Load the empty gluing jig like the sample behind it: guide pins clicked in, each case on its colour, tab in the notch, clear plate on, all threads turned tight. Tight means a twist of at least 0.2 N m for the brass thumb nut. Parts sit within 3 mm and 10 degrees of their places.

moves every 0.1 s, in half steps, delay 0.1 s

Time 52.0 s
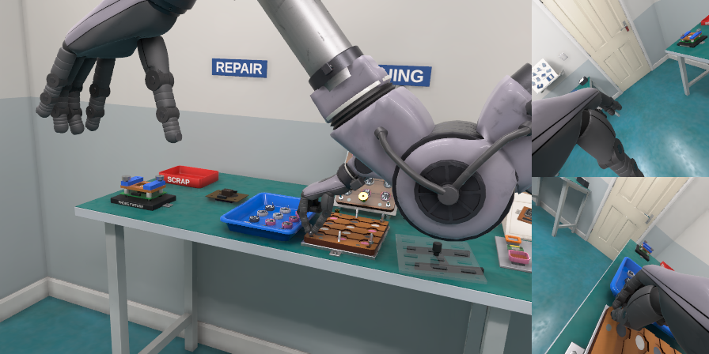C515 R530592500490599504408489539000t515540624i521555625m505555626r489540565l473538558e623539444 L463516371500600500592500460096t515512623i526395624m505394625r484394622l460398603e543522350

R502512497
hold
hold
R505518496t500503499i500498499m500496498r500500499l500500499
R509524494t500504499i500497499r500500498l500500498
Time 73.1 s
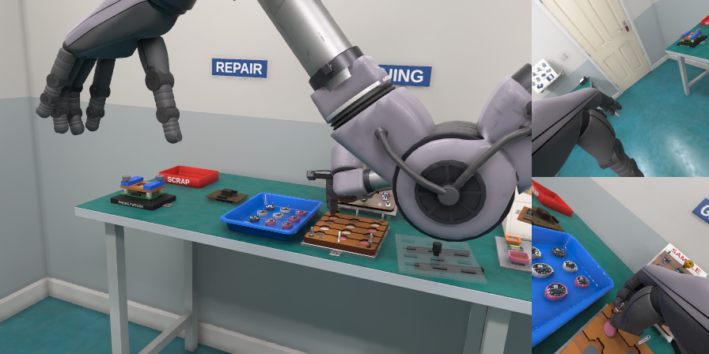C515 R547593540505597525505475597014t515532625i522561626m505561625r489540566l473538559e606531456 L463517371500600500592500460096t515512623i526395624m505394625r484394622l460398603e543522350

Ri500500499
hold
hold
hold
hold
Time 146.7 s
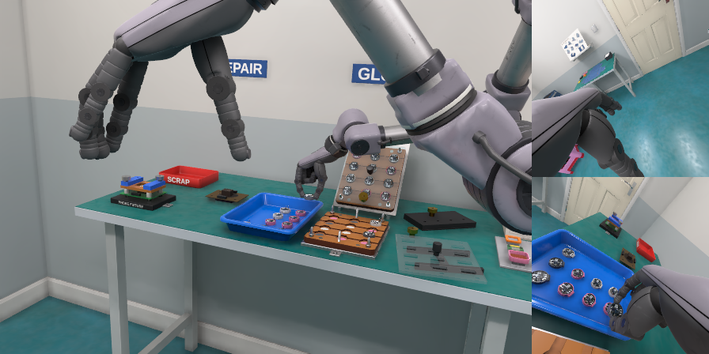C515 R535585545500600501417500555011t514528624i522565625m505544566r488541558l473537554e634523512 L480517348500600500600500494096t515512623i526395624m505394625r484394622l460398603e562522355

R599504447500502500500
R588512454500504500500m500501498r500501499l500501499
R568520462
R541528476
R519532488498500499500
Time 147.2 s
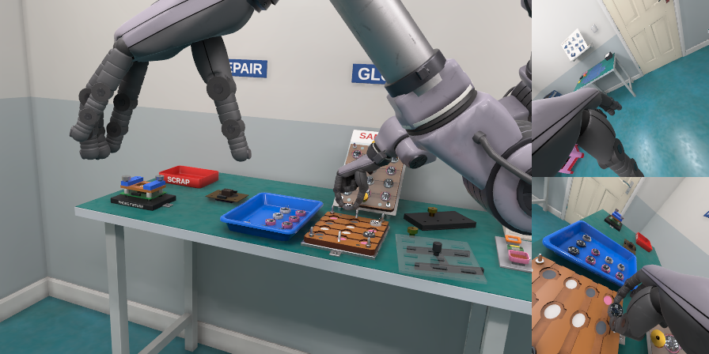C515 R559588531499600501418499558012t514528624i522565626m505545562r488543556l473539552e658515511 L480517348500600500600500494096t515512623i526395624m505394625r484394622l460398603e562522355

R507522497t503510497l500501499
R502508501
hold
hold
hold
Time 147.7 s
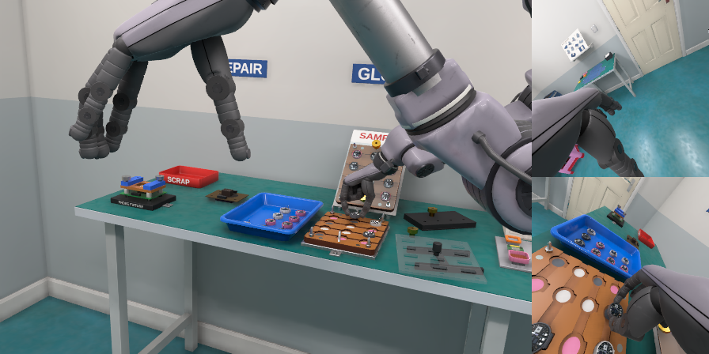C515 R561592530500600500418500558012t515528624i522565626m505545562r488543556l472540551e658516509 L480517348500600500600500494096t515512623i526395624m505394625r484394622l460398603e562522355

hold
hold
R498506499500498500500
R499512497500496500500
R499516497
R500514500t501508498i499491497
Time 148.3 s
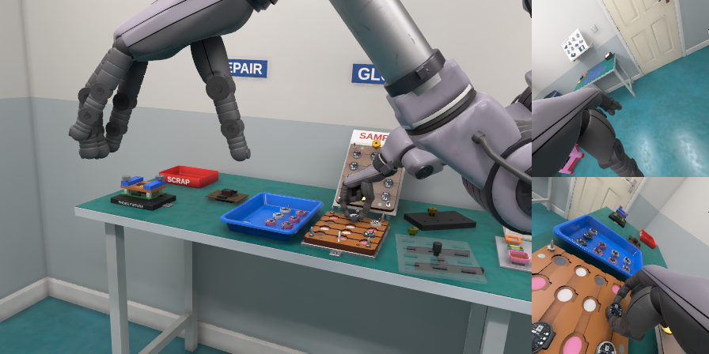C515 R561594530500600500417500556012t515528624i522565626m505545562r488543556l472540551e658518507 L480517348500600500600500494096t515512623i526395624m505394625r484394622l460398603e562522355

R500508500t501503499i500497499
R500504500t500499500i500501500
hold
Rt500499500i500501500
hold
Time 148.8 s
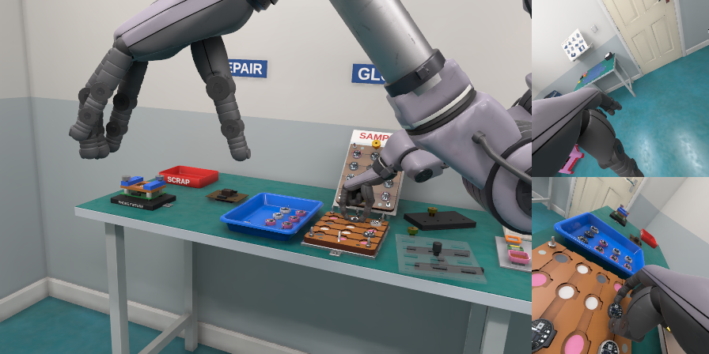C515 R561595530500600500417500556014t515526624i522566625m505545562r488543556l472540551e657519506 L480517348500600500600500494096t515512623i526395624m505394625r484394622l460398603e562522355

Rt500497500i500504500
Rt500496500i500505500
Ri500506500
R500498500t500499500
R500492500i500503500
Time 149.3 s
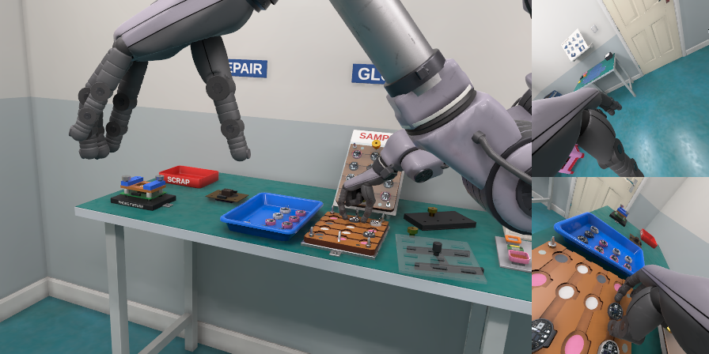C515 R561595530500600500417500556021t515522624i523571625m505545562r488543556l472540551e657519506 L480517348500600500600500494096t515512623i526395624m505394625r484394622l460398603e562522355

R499482502i500501500m500499503r500499502l500499502
R494466501i500499500m500499506r500498506l501498505
R484456499t500499500r500497507l501497506
R448464496500502500500m500500506r500498506l500498505
R413478493m500500506r500499505l500500504
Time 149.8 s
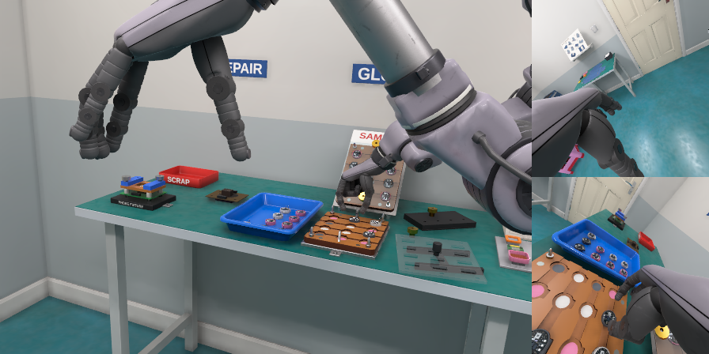C515 R559588530500600500417500556020t515522624i523572625m505544568r489540562l473537556e658515511 L480517348500600500600500494096t515512623i526395624m505394625r484394622l460398603e562522355

R387488488500502500500m500500505
R383494488500502500500
R383498488m500500502l500500501
R384500489500502500500
R386500490
